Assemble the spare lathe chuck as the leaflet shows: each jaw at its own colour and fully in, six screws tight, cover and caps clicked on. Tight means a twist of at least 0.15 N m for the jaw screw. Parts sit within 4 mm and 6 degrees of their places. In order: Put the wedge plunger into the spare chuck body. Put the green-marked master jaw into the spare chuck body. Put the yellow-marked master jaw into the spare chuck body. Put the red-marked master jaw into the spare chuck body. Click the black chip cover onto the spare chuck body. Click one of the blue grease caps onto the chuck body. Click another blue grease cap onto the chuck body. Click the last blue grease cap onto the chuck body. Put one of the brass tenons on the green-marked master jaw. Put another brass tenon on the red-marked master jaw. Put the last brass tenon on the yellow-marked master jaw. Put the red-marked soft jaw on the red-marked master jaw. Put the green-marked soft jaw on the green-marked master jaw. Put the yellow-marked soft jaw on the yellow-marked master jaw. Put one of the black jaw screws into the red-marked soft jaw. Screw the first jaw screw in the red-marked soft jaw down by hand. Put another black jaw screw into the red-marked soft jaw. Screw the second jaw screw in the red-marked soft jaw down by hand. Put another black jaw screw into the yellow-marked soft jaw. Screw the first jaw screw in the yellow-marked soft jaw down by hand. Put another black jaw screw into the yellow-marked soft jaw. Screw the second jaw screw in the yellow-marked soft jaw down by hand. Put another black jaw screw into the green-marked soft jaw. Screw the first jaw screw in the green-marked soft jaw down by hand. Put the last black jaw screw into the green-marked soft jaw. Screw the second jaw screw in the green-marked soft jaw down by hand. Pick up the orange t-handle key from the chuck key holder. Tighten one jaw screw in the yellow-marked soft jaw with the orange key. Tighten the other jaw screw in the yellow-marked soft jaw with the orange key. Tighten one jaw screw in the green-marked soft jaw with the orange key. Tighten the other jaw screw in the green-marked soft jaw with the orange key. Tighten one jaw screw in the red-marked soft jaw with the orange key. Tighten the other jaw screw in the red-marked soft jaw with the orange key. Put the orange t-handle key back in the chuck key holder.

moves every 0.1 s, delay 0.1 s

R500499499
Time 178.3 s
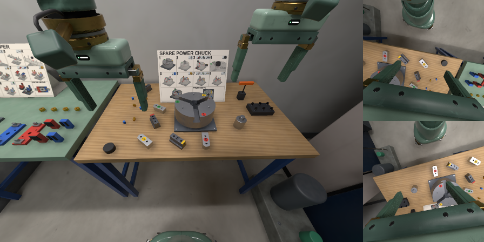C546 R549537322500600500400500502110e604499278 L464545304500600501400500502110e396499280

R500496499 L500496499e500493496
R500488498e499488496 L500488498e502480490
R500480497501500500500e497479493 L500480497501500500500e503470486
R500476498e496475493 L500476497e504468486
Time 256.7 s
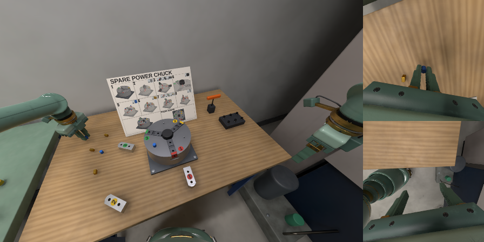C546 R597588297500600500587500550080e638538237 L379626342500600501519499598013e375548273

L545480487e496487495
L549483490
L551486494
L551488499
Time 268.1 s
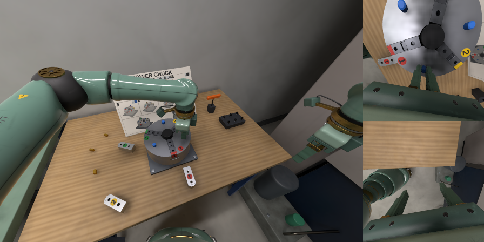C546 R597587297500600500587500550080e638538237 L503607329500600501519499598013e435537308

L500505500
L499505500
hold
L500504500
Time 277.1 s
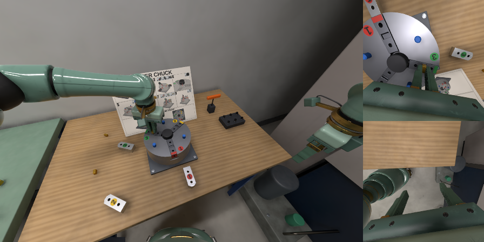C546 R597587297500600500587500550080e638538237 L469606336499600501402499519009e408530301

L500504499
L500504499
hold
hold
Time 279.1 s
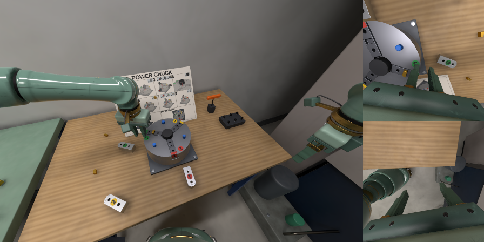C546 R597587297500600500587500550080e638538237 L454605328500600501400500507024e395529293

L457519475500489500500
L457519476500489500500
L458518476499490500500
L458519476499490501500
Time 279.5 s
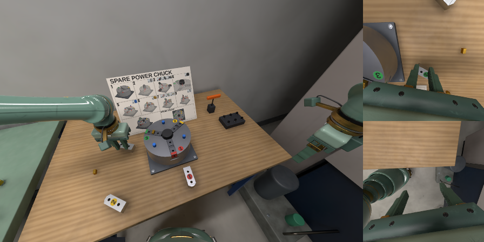C546 R597587297500600500587500550080e638538237 L435614318500600500400500491024e379534279

L458519476500490501500
L457519476500489500500
L461517478500490500500
L468514482500492501500
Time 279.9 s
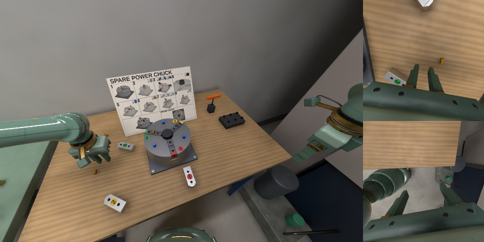C546 R597587297500600500587500550080e638538237 L417622308500600500403500475024e368539262

L477509487500494501500
L489504494
L497501498
hold
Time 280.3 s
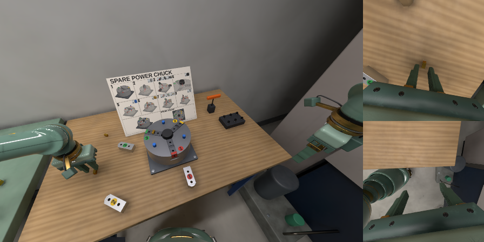C546 R597587297500600500587500550080e638538237 L406627302500600500406500467024e364542252

hold
L501505499
L501510498500499500500
L500512499
L500510499
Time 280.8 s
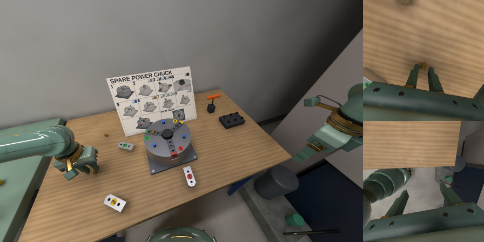C546 R597587297500600500587500550080e638538237 L407629302500600500406499466024e364542253

L500506499
hold
hold
L500499500500500500476
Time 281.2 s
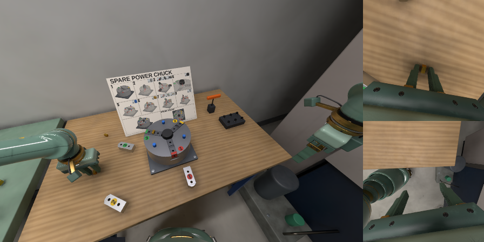C546 R597587297500600500587500550080e638538237 L407632301500600500406499466024e365543254

hold
hold
hold
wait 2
L501486500
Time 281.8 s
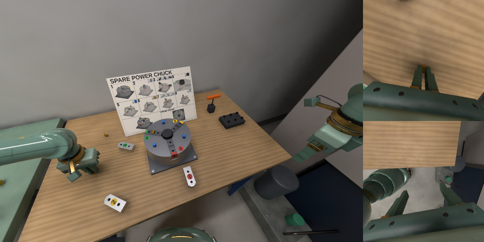C546 R597587297500600500587500550080e638538237 L407632302500600500406499466009e365543254

L504471500500502500500
L513461502500507500500
L525460505499513500500
L536468507499520500500
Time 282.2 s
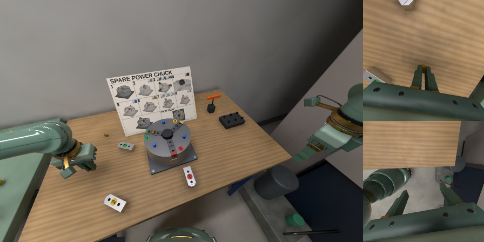C546 R597587297500600500587500550080e638538238 L409622302500600500405500470009e364541252

L545478509499525500500
L549485509499527500500e521487546
L551488510500527499500e525486546
L550489510500527499500
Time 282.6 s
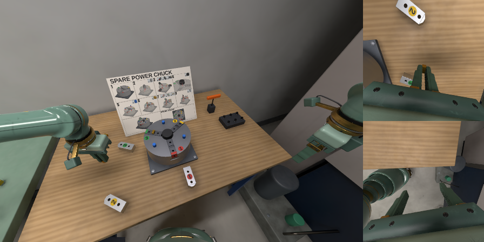C546 R597587297500600500587500550080e638537237 L427611306499600499400499505009e370536267

L550489510500528499500
L550490509500528499500
L551490510500528499500
L551489510501528499500
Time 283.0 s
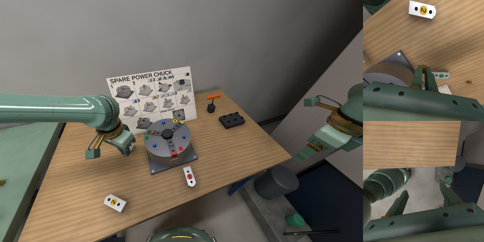C546 R597587297500600500587500550080e638537237 L449606310499600499411499545009e385532285

L551489509501527499500
L550489509500527499500
L551490510500528499500
L549492511501527499500
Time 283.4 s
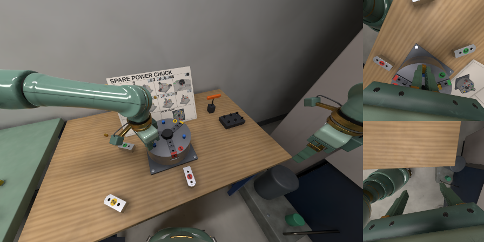C546 R597587297500600500587500550080e638537237 L472602314499600499437500578009e404530299

L545495509501525499500
L528505505500515500500
L510514502500505500500
L500512501501501499500
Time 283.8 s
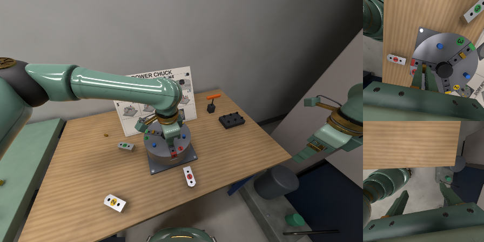C546 R597587297500600500587500550080e637537237 L490601317498600500466500594009e420532305

hold
hold
L500500499
hold
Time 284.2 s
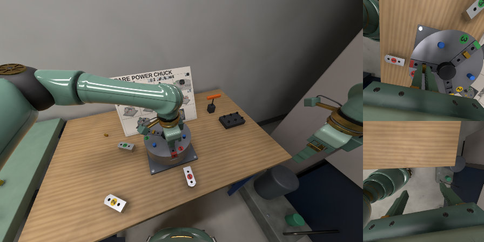C546 R597587297500600500587500550080e638537237 L490604318499600500467499595009e420534306

L500501500
L500502500
L500503500
L500503500
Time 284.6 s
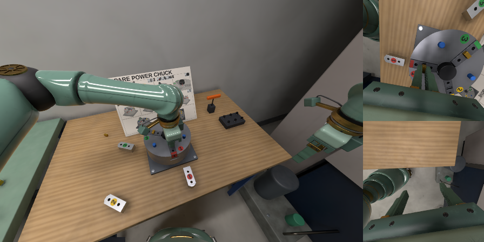C546 R597587297500600500587500550080e638538237 L490604318499600500467499594009e420535306

L500503499
L500504499
L500504500
L500503500
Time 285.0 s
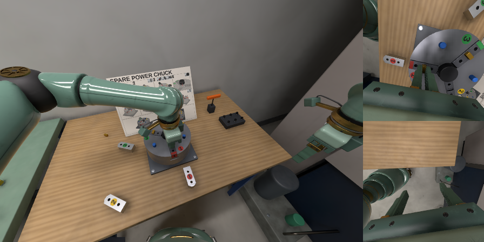C546 R597587297500600500587500550080e638538237 L490606318499600500467499594009e421536306

L500503500
L500504499
hold
hold
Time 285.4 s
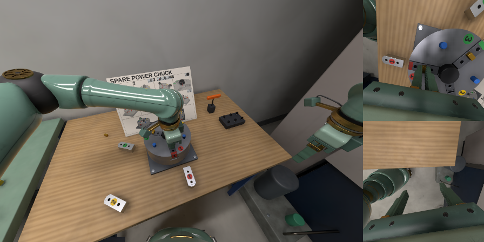C546 R597587297500600500587500550080e638538237 L490607318499600501467499594009e421537306

L500500500500500500500
hold
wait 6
L500500500500500500515
L500500500500500500508
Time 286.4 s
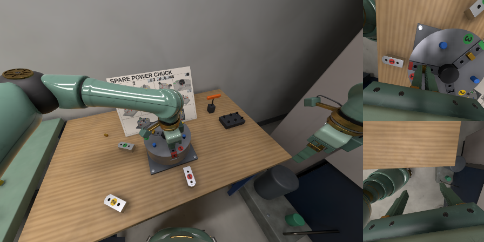C546 R597587297500600500587500550080e638538237 L490607318499600501467499594009e421537306

hold
hold
L500499499
L500491499
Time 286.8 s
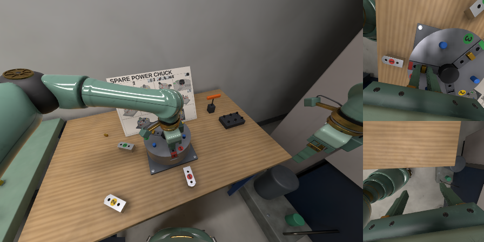C546 R597587297500600500587500550080e638538237 L490608318499600501467499594017e421537306

L499478499
L485479500499502500500
L465494500499506500507
L451507501500508499500
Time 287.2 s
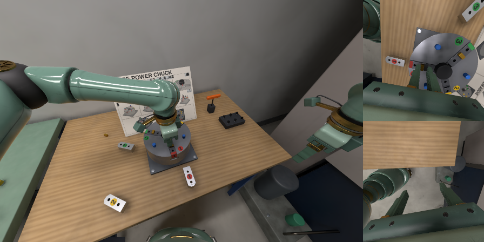C546 R597587297499600500587500550080e637538237 L485601318499600500470500595017e418532305

L447511501500508499500
L448512501500508500500
L448512501500508501500
L448512500499508501500
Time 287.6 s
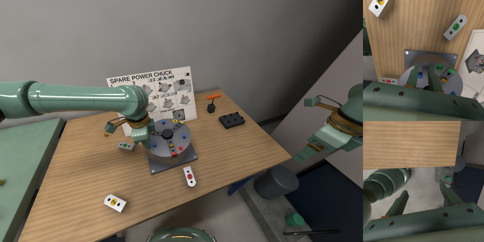C546 R597587297500600500587500550080e638538237 L463606319500600500482500598024e398537296

L447512501500509500500
L448513501500508500500
L448512501500508501500
L448512502500508501500
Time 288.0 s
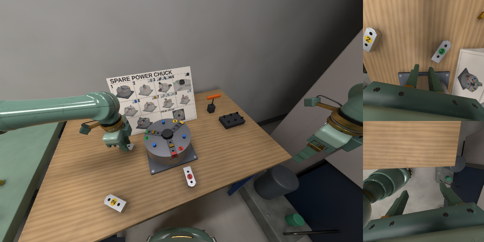C546 R597587297500600500587500550080e638538237 L440611319500600500494500600024e382542283

L448513504500509500500
L450513509500509500500
L452514517500509500500
L457515526500510501500
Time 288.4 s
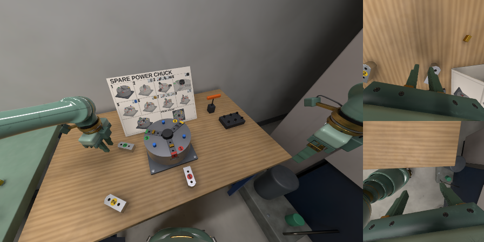C546 R597587297500600500587500550080e638538237 L418617322501600499508501600024e372545270

L463515534501510501500
L470514541501510500500
L477513546501509500500
L484511544501508501500
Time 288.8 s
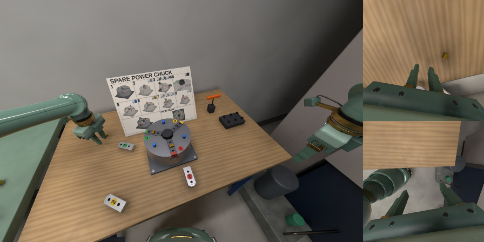C546 R597587297500600500587500550080e638538237 L403624338501600498522501597024e374548273

L489508537501506501500
L494505524501504500500
L499501510
hold
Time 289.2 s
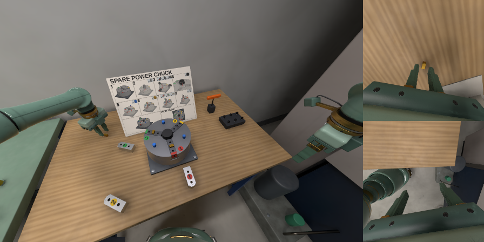C546 R597587297500600500587500550080e638537237 L398627351501600498530502595024e383553283

hold
hold
hold
L499504499501498501500
L499509498502497501500
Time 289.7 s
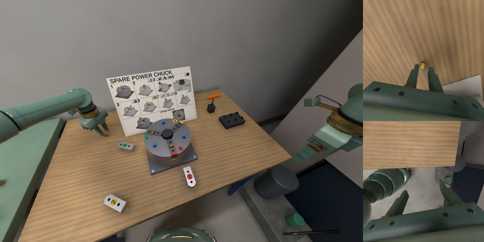C546 R597587297500600500587500550080e638538237 L398627351500600499530501595024e383553283

L499511498501498500500e500501500
L500510499
L500506500
L500502500
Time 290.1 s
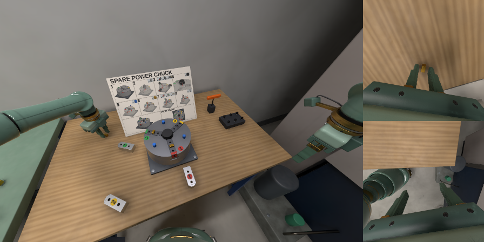C546 R597587297500600500587500550080e638537237 L398631350500600500527500596024e383553283

hold
L500499500500499500476
hold
hold
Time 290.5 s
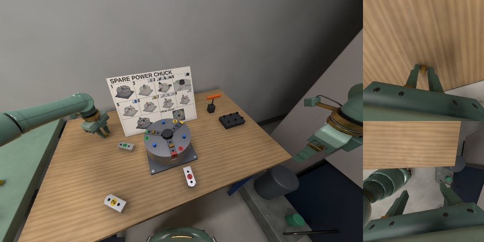C546 R597587297500600500587500550080e638537237 L398632351500600500527500596024e384554283

hold
hold
hold
L500485498
L500471494500501500500
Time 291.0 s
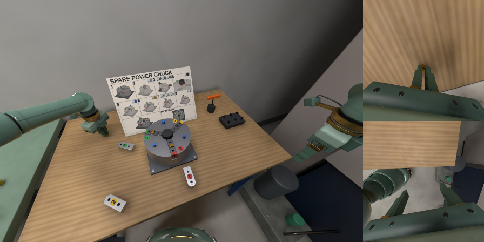C546 R597587297500600500587500550080e638538237 L398632351500600500526500596009e384554283

L502467479500503500500
L505470465500505500500
L519474466500506500500
L535478476499507499500
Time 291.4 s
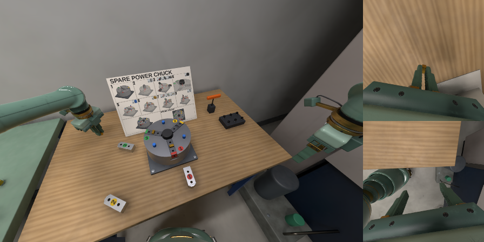C546 R597587297500600500587500550080e638537237 L399619343499600502530499595009e376548275

L546483490498507500500
L550487501499506500500
L552488505499506500500e520493527
L552488505500506499500
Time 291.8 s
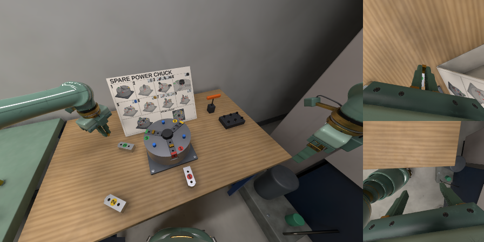C546 R597587297500600500587500550080e638537237 L417612337499600501539499592009e377545277

L553488505500506499500
L552488505500506500500
L551488505500506500500
L552488506500506500500
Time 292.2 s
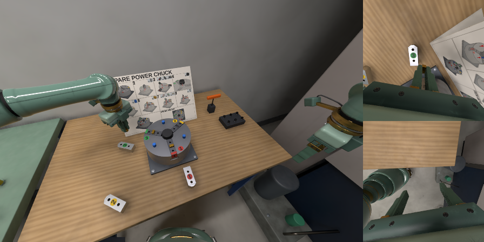C546 R597587297500600500587500550080e638537237 L439606339499600501548500588009e388542289

L551488506500506500500
L552488505500506499500
L551488505501506499500
L551488505501506500500
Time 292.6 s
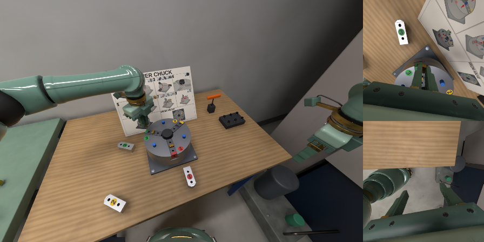C546 R597587297500600500587500550080e638537237 L459602342499600500554500584009e404539299

L551488505500506500500
L551490505500506499500
L547498505501505499500
L539507504501504500500
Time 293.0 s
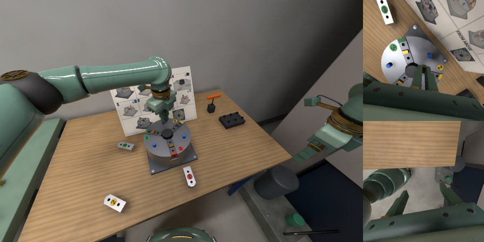C546 R597587297500600500587500550080e638537237 L485597344499600500563500578009e423537306

L523515502
L507519501501501499500e508509501
L499513500
hold
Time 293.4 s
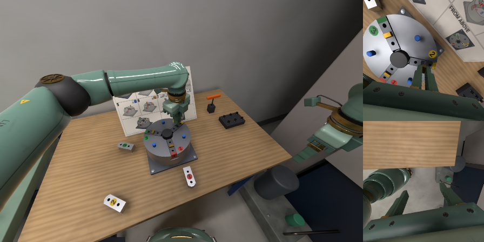C546 R597587297500600500587500550080e637537237 L496602345499600501566500575009e434541308

hold
L500500500
hold
hold
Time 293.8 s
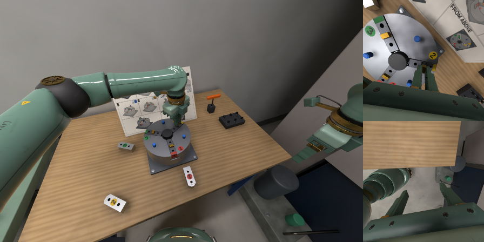C546 R597587297500600500587500550080e638538237 L495604345500600501566499575009e433541308

hold
L499499500
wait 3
L500501499
L500502499499500500500
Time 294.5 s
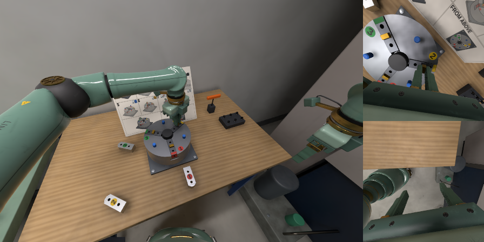C546 R597587297500600500587500550080e638538237 L495604345500600501566499575009e433541308

L499503499
L499503499
L499504498500499500500
L500504499
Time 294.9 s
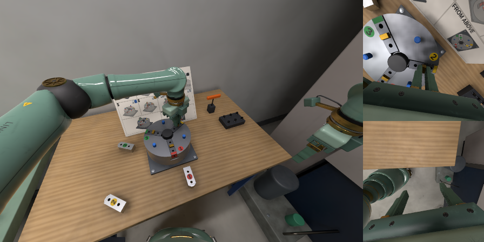C546 R597587297500600500587500550080e638538237 L495605345500600500566500575009e433542308

L500504499500500500500
L500503499
L500503499
L500504500
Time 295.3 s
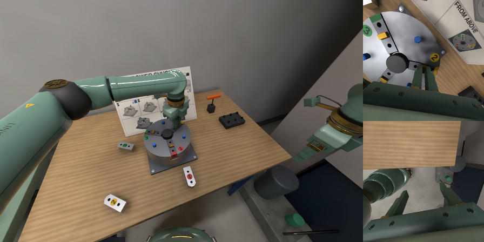C546 R597587297500600500587500550080e638538237 L495607345500600500565500576009e433543308

L500503500
hold
hold
L500500500
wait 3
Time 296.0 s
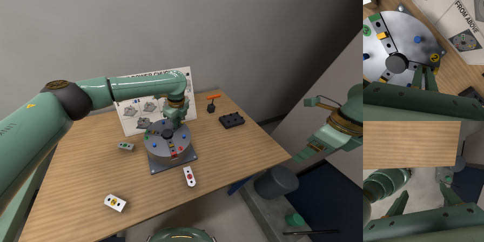C546 R597587297500600500587500550080e638538237 L495607345500600500565500576009e434544308

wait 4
L500499500500500500514
L500500500500500500508
hold
hold
hold
L500491498
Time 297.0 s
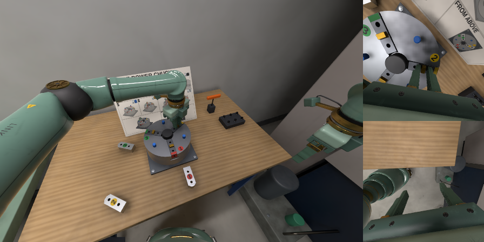C546 R597587297500600500587500550080e638538237 L495608345500600500565500576017e434544308

L500478497500501500500
L503478484500505500500
L509489464500511500529
L512498452500515500500
